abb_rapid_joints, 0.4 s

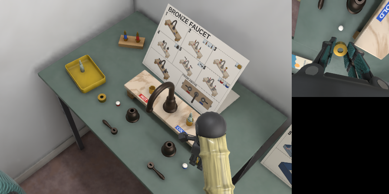R joints 147 104 54 122 -90 -112 -51, 459 -599 108, 1 0 -100, 96 -29 1, 32. Torso joints 497. Camera -14 -563 1129, 54 18 -82, 29 -96 -1
MoveAbsJ [146.7,104.2,53.7,122.2,-89.9,-112.4,-50.6], vmax, fine, tool0;
g_MoveTo 32.4;
Set_torso [496.9];

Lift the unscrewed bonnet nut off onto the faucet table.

MoveAbsJ [139.6,110.5,54.8,124.6,-96.2,-109.1,-42.5], vmax, fine, tool0;
g_MoveTo 0.0;
Set_torso [497.8];
